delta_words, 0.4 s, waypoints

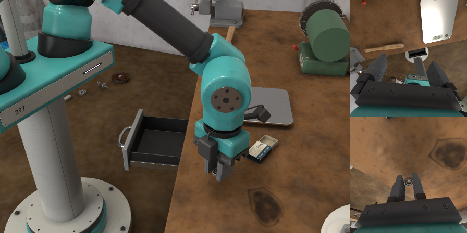R 85 517 550, 0 100 1, 68 1 -73, 21. L 195 267 1002, 0 100 0, -54 0 -84, 94. Camera 1365, 0 58 82, 100 0 0

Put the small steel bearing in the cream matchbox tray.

R right 82 up 1 away 83 ccw 6 close 4 L right 0
